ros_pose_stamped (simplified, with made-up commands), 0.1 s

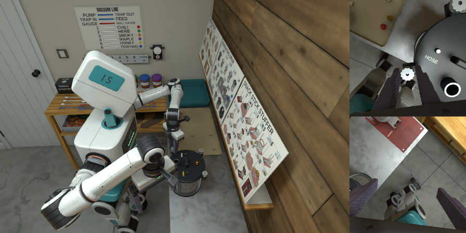R 359 -338 1294, 0 0 -100, -72 -70 0, 128. L 349 90 1054, -1 0 -100, 72 -69 0, 33. Base. Camera 481 -702 1997, -11 75 -66, 99 15 -1
right_pose: {position: {x: 0.3590, y: -0.3376, z: 1.2945}, orientation: {x: 0.921, y: -0.390, z: 0.000, w: 0.001}}
right_gripper: {position: 0.1280}
left_pose: {position: {x: 0.3493, y: 0.0895, z: 1.0544}, orientation: {x: -0.920, y: -0.392, z: 0.002, w: 0.002}}
left_gripper: {position: 0.0325}
base: {forward: 0.0000, left: 0.0000, turn_left: 0.000}

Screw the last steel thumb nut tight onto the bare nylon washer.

right_pose: {position: {x: 0.3591, y: -0.3377, z: 1.2945}, orientation: {x: 0.921, y: -0.390, z: 0.000, w: 0.001}}
left_pose: {position: {x: 0.3494, y: 0.0896, z: 1.0547}, orientation: {x: -0.798, y: -0.603, z: 0.002, w: 0.001}}
base: {forward: 0.0001, left: 0.0000, turn_left: 0.000}
